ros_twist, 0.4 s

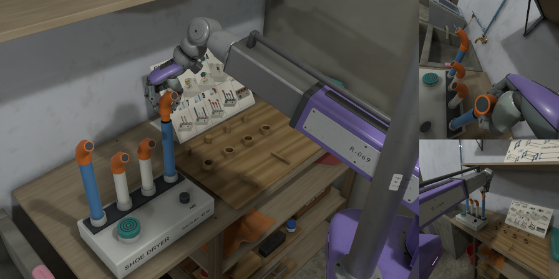R 299 676 340, -1 0 -100, -20 98 0, 29, tips 15 22 122, 24 66 123, 6 67 123, -8 29 64, -17 31 56. Base. Camera -578 339 918, 78 19 -60, 23 -97 0

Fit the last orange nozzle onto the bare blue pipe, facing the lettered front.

twist: {linear: {x: 0.004, y: 0.000, z: -0.001}, angular: {x: 0.00, y: 0.00, z: 0.00}}
gripper: {position: 0.014}
thumb: {thumb_x: 0.000, thumb_y: 0.000, thumb_z: 0.000}
index: {index_x: 0.000, index_y: 0.000, index_z: 0.000}
middle: {middle_x: 0.000, middle_y: 0.000, middle_z: 0.000}
ring: {ring_x: 0.000, ring_y: 0.000, ring_z: 0.000}
little: {little_x: 0.000, little_y: 0.000, little_z: 0.000}
cmd_vel: {linear: {x: 0.000, y: 0.000}, angular: {z: 0.000}}
